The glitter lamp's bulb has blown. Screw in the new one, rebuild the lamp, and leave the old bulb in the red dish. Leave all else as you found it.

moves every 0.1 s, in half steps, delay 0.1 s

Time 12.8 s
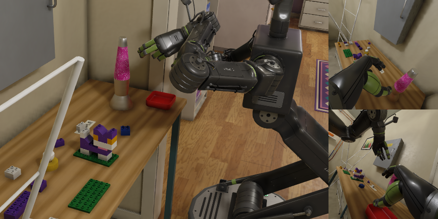C527 R527659624446555436439422484078t515500625i524593625m506594625r490540566l479539560e593679726 L497621600441564549564500577060t515490624i524416625m506416625r490460566l479461560e527609526

R487510496475534461500e488552434
R494502499484524474500
R497498501492514485500
hold
hold
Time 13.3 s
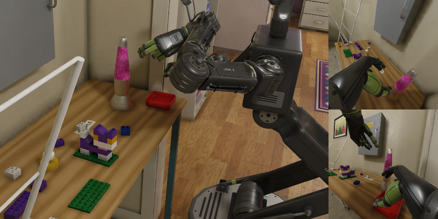C527 R525661624447558438422438508078t515500625i524593625m506594625r490540566l479539560e591688715 L497621600441564549564500577060t515490624i524416625m506416625r490460566l479461560e527609526

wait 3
R502496501 L502496501
hold
R502496501
hold
hold
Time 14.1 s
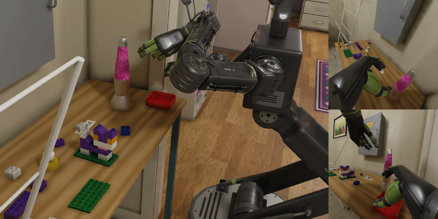C527 R525660624447558438422437507078t515500625i524593625m506594625r490540566l479539560e590687715 L498621600441564549564500577060t515490624i524416625m506416625r490460566l479461560e527609526

hold
R500494500 L502494501
R500482500e500484500 L502482501e502480501
R502466501e504466502 L502466501e500462500
R501452503e502454501 L502452501e499452502
R501446503e494452499 L502444501e499450502
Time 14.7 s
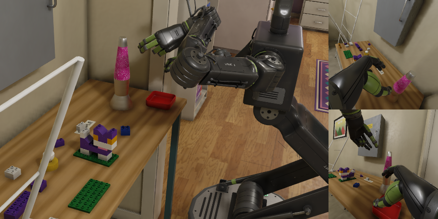C527 R525653624447558438422437507078t515500625i524593625m506594625r490540566l479539560e590681715 L498614600441564549564500577060t515490624i524416625m506416625r490460566l479461560e527602526

R502444501e492454498 L502444501e501450503
R502452501e496456498 L502452501e499454502
R502456501e500458500 L502456501e499458502
R502458501e502458501 L502458501e499458502
R502462501e505458503 L502460501e500458500
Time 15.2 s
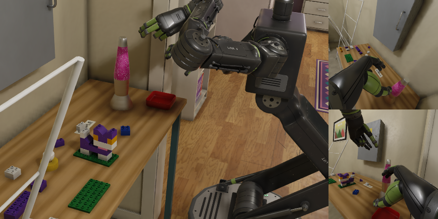C527 R525640624447558438422437507078t515500625i524593625m506594625r490540566l479539560e589669714 L498601600441564549564500577060t515490624i524416625m506416625r490460566l479461560e527590526

R502474501e512464503 L502472501e500466500
R502488501
R502496501
hold
hold
